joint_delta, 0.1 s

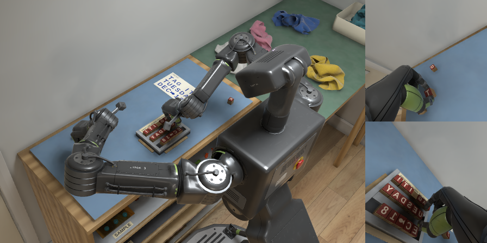R joints 93 16 -111 115 -134 93 -78, 442 -45 66, 6 -24 -97, 100 -1 6, 18, tips 15 24 124, 15 69 125, 7 45 66, -10 42 57, -22 41 52. L joints 105 51 -121 105 54 -57 82, 547 267 87, 1 0 -100, -98 -22 -1, 6, tips 16 -31 124, 16 -61 125, 6 -45 63, -10 -43 56, -22 -42 51. Torso joints 385. Base. Camera -299 727 1203, 46 -51 -73, -70 -71 6

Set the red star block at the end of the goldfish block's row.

R507534515499529526531499t500500500i500500500m499499505r500498504l501499505 L499495503503501495503494t501487496i502513496m500500500r500500500l501501501 B500500500
